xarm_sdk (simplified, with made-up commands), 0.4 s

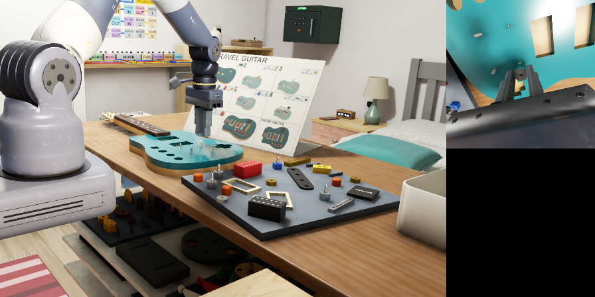R 533 136 81, 1 0 -100, -3 100 0, 23. Base. Camera -177 -810 354, 62 74 -26, 78 -63 4
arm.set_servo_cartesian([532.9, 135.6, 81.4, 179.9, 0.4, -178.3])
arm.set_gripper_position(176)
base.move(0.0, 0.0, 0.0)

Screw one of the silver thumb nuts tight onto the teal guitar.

arm.set_servo_cartesian([531.2, 134.2, 78.9, 179.9, 0.4, -178.4])
arm.set_gripper_position(115)
